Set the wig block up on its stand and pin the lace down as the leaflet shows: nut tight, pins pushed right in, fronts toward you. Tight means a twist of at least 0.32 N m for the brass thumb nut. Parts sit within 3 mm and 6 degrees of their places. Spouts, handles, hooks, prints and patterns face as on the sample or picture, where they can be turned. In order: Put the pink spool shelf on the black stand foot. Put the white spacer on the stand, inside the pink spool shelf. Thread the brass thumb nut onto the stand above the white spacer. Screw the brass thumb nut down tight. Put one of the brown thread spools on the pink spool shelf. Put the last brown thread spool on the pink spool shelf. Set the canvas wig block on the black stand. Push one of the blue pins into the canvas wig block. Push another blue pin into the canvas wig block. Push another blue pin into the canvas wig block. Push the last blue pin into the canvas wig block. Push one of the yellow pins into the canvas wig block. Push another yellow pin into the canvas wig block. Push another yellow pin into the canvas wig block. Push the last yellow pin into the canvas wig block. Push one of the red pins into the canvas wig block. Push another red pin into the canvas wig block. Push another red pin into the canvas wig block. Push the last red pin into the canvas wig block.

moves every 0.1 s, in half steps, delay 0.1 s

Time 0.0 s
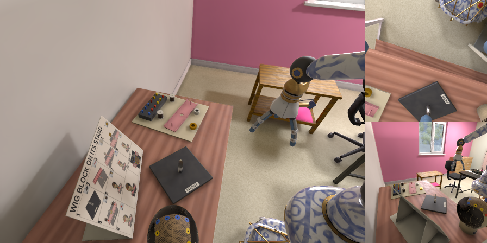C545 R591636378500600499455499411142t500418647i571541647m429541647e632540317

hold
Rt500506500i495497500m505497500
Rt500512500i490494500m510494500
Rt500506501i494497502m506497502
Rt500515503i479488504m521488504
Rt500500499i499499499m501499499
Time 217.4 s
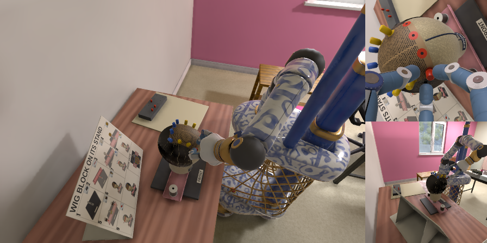C545 R520633353469573560498563422020t500482646i516509646m485509646e590569378

R512452576489506497500
R505460586487506498500
R495474593487506498500
R489486595487508498500t500499500
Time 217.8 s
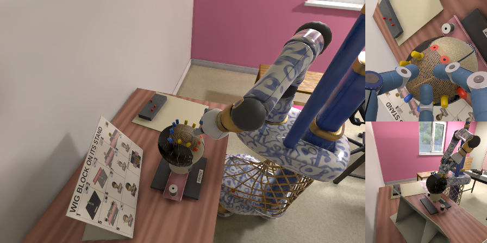C545 R522623371472580553496554416021t500481646i516509646m484509646e595553397

R479500598487508498500
R474512602486506496500
R470524601486506496500e503484543
R464530596484508496500
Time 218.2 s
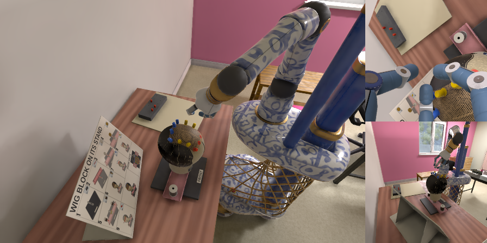C545 R518623390476585547493547412022t500481646i516509646m484509646e597549407

R461536591484508496500
R459542592486508496500
R457548588486508496500
R456552584484508496500
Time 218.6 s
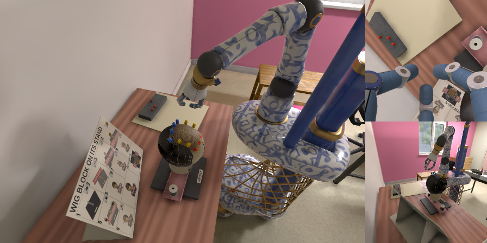C545 R509633412482591537488536407022t500481646i516509646m484509646e592548414

R453554581485506498500
R453556579487506498500
R452558577486508496500
R452558575484508496500
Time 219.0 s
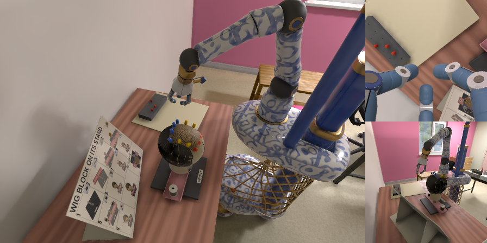C545 R500644427486595529484527405022t500481646i516509646m484509646e583551416

R451560573484508496500e429538521
R450562571486508496500
R450564569486508496500
R448564572486508496500
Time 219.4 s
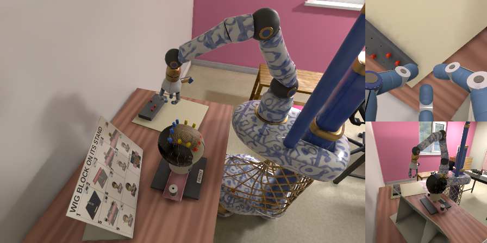C545 R488659445492598518478515404022t500481646i516509646m484509646e563562424

R449564567486508496500
R449566566486506496500
R447568566487506498500
R448566564489508497500
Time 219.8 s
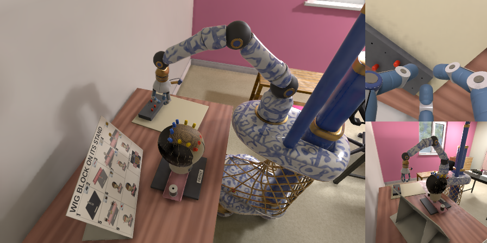C545 R477674460497600508473506404022t500481646i516509646m484509646e548578436

R452560556488508495500
R459552546491506497500
R473546529494504500500
R486538515498502501500
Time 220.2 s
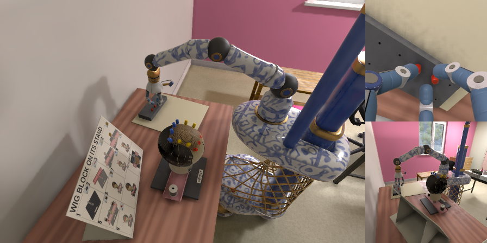C545 R467686472501600500468500405022t500481646i516509646m484509646e539597448

R493528506
R498522501
R500512500
hold
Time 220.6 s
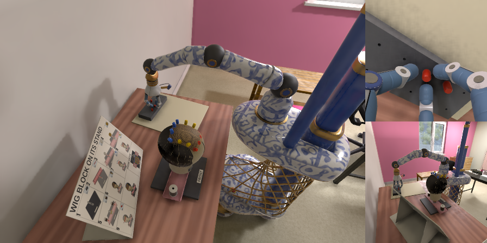C545 R466692473501600499467500405022t500481646i516509646m484509646e538601449

hold
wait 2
Rt500502500i498499500m502499500
Rt500504500i496498500m504498500
Rt500504500
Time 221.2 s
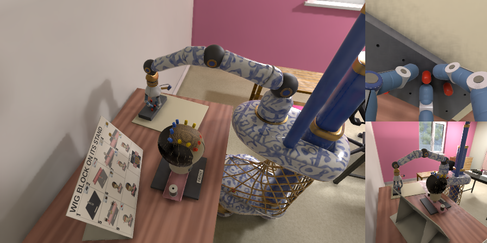C545 R466693473500600499467500405019t500482646i515509646m485509646e538601449

Rt500504500i496498500m504498500
Rt500504500i496498500m504497500
Rt500504500i496498500m504497500
Rt500504500i496498500m504497500
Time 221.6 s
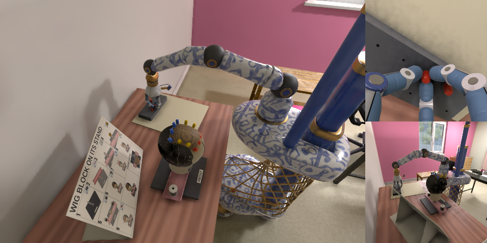C545 R466693473500600499467500405010t500486646i511507647m489507647e538601449

R500498500t500503499i496497498m504498498
R500490500t500510494i486492491m514492491
R500480500t500518489i478487483m523487482
R501468498t500520487i475486480m525486480
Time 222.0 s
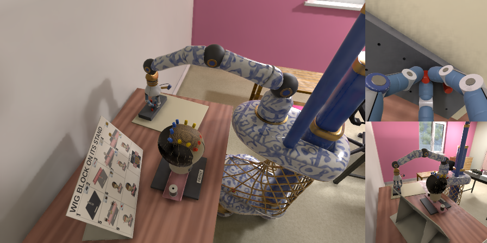C545 R466691473500600499467500405006t500488646i509506646m490505646e538601449

R505462494t500519488i476486481
R518464482501500502500i477486482m524487482e514452477
R534470467501500504500t500518489
R548466450504498507500
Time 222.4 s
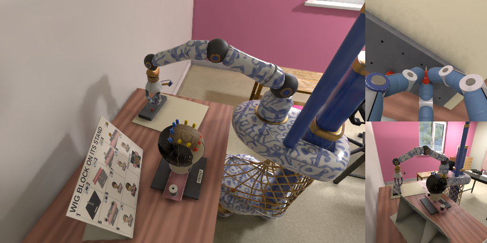C545 R468684470499600500468499405005t500489645i509505645m491505646e540594446

R559460438507498508500
R565452432507498508500
R567450430507498508500
R565450432507498508500
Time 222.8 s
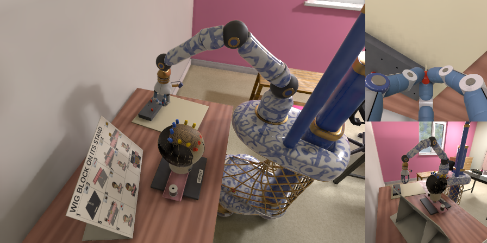C545 R481675457491600505469502405005t500489645i509505645m491505646e552573435

R563448431507498508500
R563448431507500508500e582440452
R563446431507500508500e585448456
R560444430507498510500
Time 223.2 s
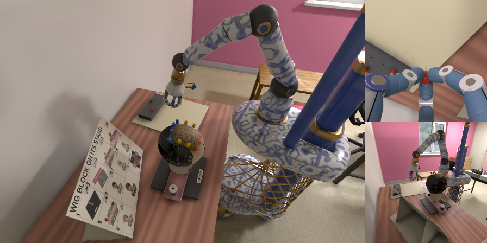C545 R497662440482598510469505405005t500489645i509505645m491505646e574554423

R558446430509498510500
R558446428509498508500
R555446427507498508500
R555444425507500510500
